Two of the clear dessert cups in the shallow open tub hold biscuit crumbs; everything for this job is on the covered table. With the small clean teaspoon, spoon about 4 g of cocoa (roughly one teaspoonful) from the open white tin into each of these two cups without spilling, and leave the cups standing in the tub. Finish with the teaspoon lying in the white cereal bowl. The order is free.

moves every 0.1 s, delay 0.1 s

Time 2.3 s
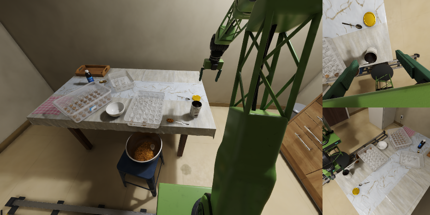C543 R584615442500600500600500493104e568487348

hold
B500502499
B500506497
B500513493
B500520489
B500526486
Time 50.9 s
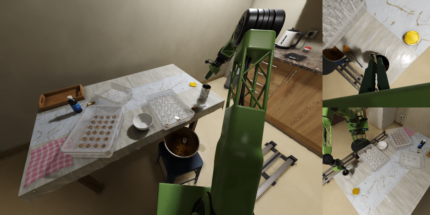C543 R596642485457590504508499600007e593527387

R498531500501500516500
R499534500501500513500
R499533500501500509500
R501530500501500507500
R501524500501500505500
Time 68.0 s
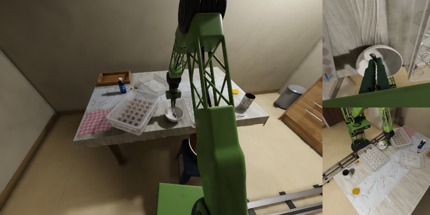C543 R524670426504598479599500517007e532511378

R500511499
R500505499
hold
hold
R500500500500500500519
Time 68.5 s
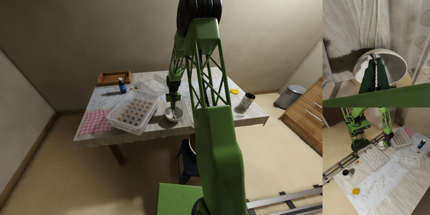C543 R524676426504598479599500517007e532514381

hold
hold
hold
R500499500
R500494501
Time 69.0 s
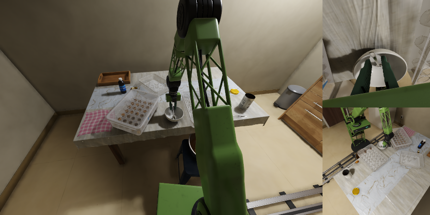C543 R524676425504598479599500517026e532514381

R499487503
R499476505
R499465506
R500456504
R500453502
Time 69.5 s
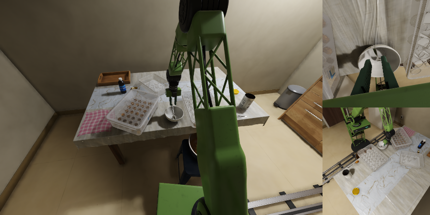C543 R524663428504598479599500517026e532509375

R500455500
R500460500
R500471500
R500483499
R500493500
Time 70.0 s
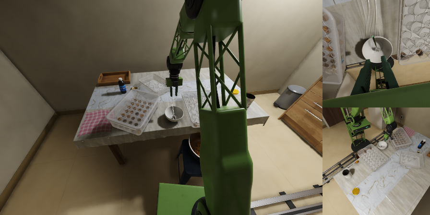C543 R524642428504598479599500517026e535497363

hold
hold
hold
hold
hold
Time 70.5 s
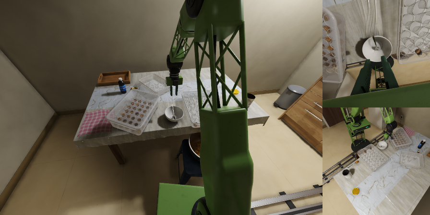C543 R524641428504598479599500517026e535496362

hold
hold
hold
hold
hold
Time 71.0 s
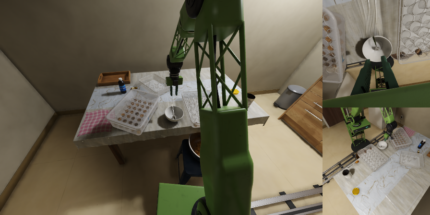C543 R524641428504598479599500517026e535496362

done
